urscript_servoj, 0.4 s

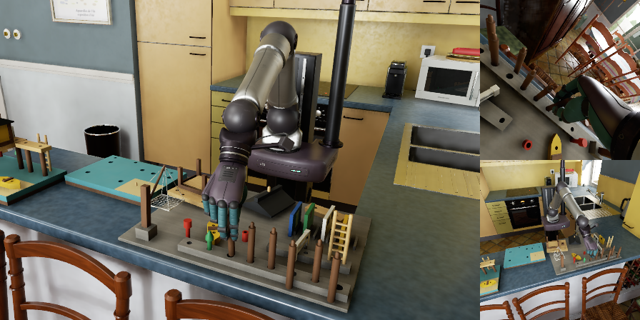R joints -10 38 -3 74 6 30 -6, 707 113 79, 0 0 -100, 98 17 0, 5, tips 16 36 125, 24 55 125, 6 56 126, -10 40 59, -21 40 53. Torso joints 643. Base. Camera 1315 393 496, -85 -37 -36, -41 91 3
servoj([-0.1753, 0.6711, -0.0522, 1.2976, 0.1019, 0.5257, -0.0997])
rq_move(243)
set_thumb([0.016, 0.036, 0.125])
set_index([0.024, 0.055, 0.125])
set_middle([0.006, 0.056, 0.126])
set_ring([-0.010, 0.040, 0.059])
set_little([-0.021, 0.040, 0.053])
set_torso([0.643])
set_base([0.000, 0.000, 0.0000])

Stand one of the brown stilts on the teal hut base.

servoj([-0.1483, 0.4882, -0.0996, 1.4331, 0.0919, 0.5751, -0.0660])
rq_move(255)
set_thumb([0.015, 0.047, 0.121])
set_index([0.023, 0.050, 0.124])
set_middle([0.006, 0.048, 0.123])
set_ring([-0.010, 0.042, 0.056])
set_little([-0.021, 0.042, 0.051])
set_base([0.000, 0.000, -0.0001])
